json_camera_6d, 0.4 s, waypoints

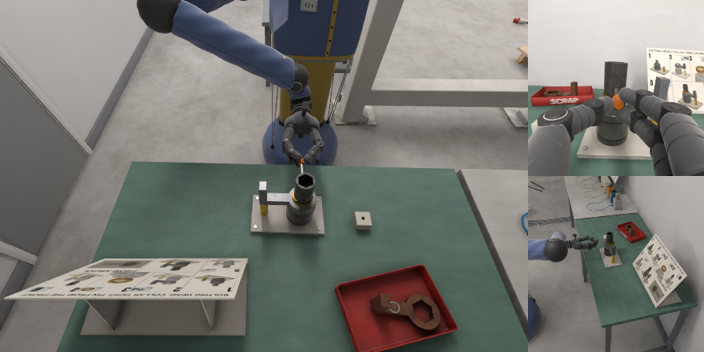R 114 -54 797, -7 83 -56, -100 -4 6, 3, tips 0 -14 176, 15 13 178, -15 10 178. Base. Camera 1634, -2 -56 -83
{"arm": {"position": [0.114, -0.054, 0.797], "rotation": [-0.025, -0.562, -0.827, -0.998, -0.040, 0.058], "gripper": 0.003, "thumb": [0.000, -0.014, 0.176], "index": [0.015, 0.013, 0.178], "middle": [-0.015, 0.010, 0.178]}, "base": [0.000, 0.000, 0.000]}

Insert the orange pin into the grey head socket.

{"arm": {"position": [0.116, -0.046, 0.796], "rotation": [-0.028, -0.558, -0.829, -0.998, -0.034, 0.056], "gripper": 0.000, "thumb": [0.000, -0.004, 0.171], "index": [0.015, 0.003, 0.174], "middle": [-0.015, 0.003, 0.175]}, "base": [0.000, 0.000, 0.000]}
